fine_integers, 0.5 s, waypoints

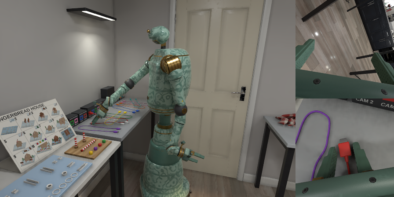R 576 -38 876, 64 5 -77, 7 -100 -1, 32. L -166 320 691, -90 31 -32, -2 69 72, 110. Base. Camera 401 1371 1437, -18 -95 -26, -98 18 1
57556,-3764,87574,-29265,-949,-10543,3183,-16611,32029,69098,5192,-19087,-7999,11000,0,0,0

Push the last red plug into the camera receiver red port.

57570,-3765,87342,-29269,-955,-10564,0,-16582,32034,69103,5194,-19085,-8004,11000,5,-6,-1
